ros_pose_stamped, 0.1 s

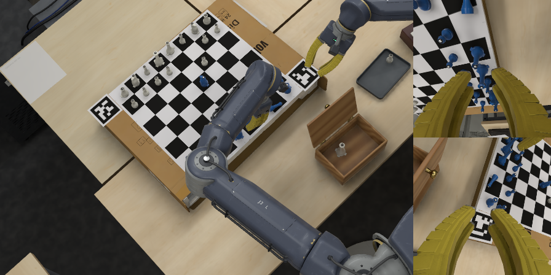R 658 -114 958, -1 63 -78, 88 37 29, 24. L 650 147 928, 7 24 -97, -100 0 -7, 32. Camera -48 486 2653, 38 -11 -92, -54 -83 -13
right_pose: {position: {x: 0.6580, y: -0.1136, z: 0.9576}, orientation: {x: -0.486, y: -0.807, z: -0.285, w: 0.176}}
right_gripper: {position: 0.0243}
left_pose: {position: {x: 0.6497, y: 0.1469, z: 0.9283}, orientation: {x: -0.703, y: 0.700, z: 0.062, w: 0.111}}
left_gripper: {position: 0.0325}

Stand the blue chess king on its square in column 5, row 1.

right_pose: {position: {x: 0.6618, y: -0.1351, z: 0.9596}, orientation: {x: -0.529, y: -0.770, z: -0.270, w: 0.233}}
right_gripper: {position: 0.0230}
left_pose: {position: {x: 0.6600, y: 0.1075, z: 0.9113}, orientation: {x: -0.680, y: 0.708, z: 0.120, w: 0.151}}
left_gripper: {position: 0.0313}
